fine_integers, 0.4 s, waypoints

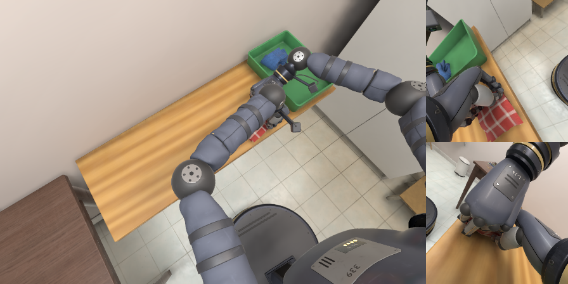R 571 -134 30, -4 27 -96, -11 96 27, 0, tips 15 39 123, 23 54 125, 4 52 124, -10 43 56, -22 41 51. L 495 -143 29, -3 27 -96, -11 96 27, 0, tips 16 -43 123, 23 -51 125, 6 -54 126, -10 -43 55, -22 -42 50. Base. Camera 303 191 751, 31 -16 -94, -48 -88 -1
57062,-13436,2982,1771,-30873,-4256,0,1524,3925,12349,2287,5366,12492,419,5225,12436,-1003,4278,5580,-2173,4148,5090,49509,-14328,2929,1740,-30916,-4234,0,1617,-4301,12318,2307,-5057,12513,576,-5385,12561,-976,-4326,5518,-2211,-4186,5031,0,0,0

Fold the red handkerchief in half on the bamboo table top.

57143,-14027,2665,1774,-30872,-4264,0,1821,6521,11149,2038,4166,11952,529,4188,11877,-1021,4300,5542,-2135,4147,5096,49589,-14881,2578,1849,-30857,-4333,0,1830,-6546,11272,2044,-3877,11953,520,-4045,11825,-996,-4265,5569,-2183,-4186,5025,3,0,-3
